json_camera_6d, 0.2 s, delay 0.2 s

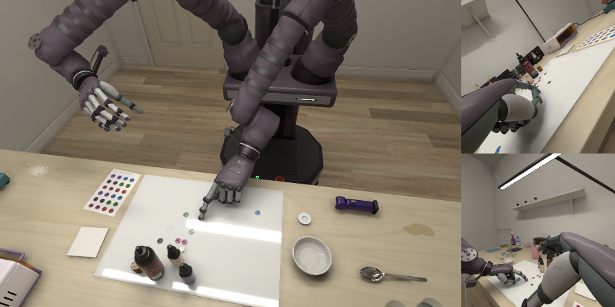R -256 -102 648, 79 57 24, 7 30 -95, 114, tips 15 -24 137, 21 109 141, 4 109 141, -13 110 136, -28 111 118. L -21 140 702, -16 85 50, 55 -35 76, 0, tips 34 -89 106, 30 -120 139, 5 -32 67, -8 -29 61, -21 -30 56. Camera 1338, -4 -68 -73
{"right": {"position": [-0.256, -0.102, 0.648], "rotation": [0.610, -0.766, -0.200, 0.071, 0.304, -0.950], "gripper": 0.114, "thumb": [0.015, -0.024, 0.137], "index": [0.021, 0.109, 0.141], "middle": [0.004, 0.109, 0.141], "ring": [-0.013, 0.110, 0.136], "little": [-0.028, 0.111, 0.118]}, "left": {"position": [-0.021, 0.140, 0.702], "rotation": [-0.822, -0.395, 0.410, 0.547, -0.348, 0.761], "gripper": 0.000, "thumb": [0.034, -0.089, 0.106], "index": [0.030, -0.120, 0.139], "middle": [0.005, -0.032, 0.067], "ring": [-0.008, -0.029, 0.061], "little": [-0.021, -0.030, 0.056]}}

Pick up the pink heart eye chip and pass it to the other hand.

{"right": {"position": [-0.256, -0.102, 0.648], "rotation": [0.610, -0.766, -0.200, 0.071, 0.304, -0.950], "gripper": 0.114, "thumb": [0.015, -0.024, 0.137], "index": [0.021, 0.109, 0.141], "middle": [0.004, 0.109, 0.141], "ring": [-0.013, 0.110, 0.136], "little": [-0.028, 0.111, 0.118]}, "left": {"position": [-0.012, 0.074, 0.763], "rotation": [-0.859, -0.347, 0.378, 0.497, -0.380, 0.780], "gripper": 0.000, "thumb": [0.035, -0.088, 0.106], "index": [0.030, -0.116, 0.141], "middle": [0.005, -0.032, 0.067], "ring": [-0.008, -0.029, 0.061], "little": [-0.022, -0.030, 0.057]}}
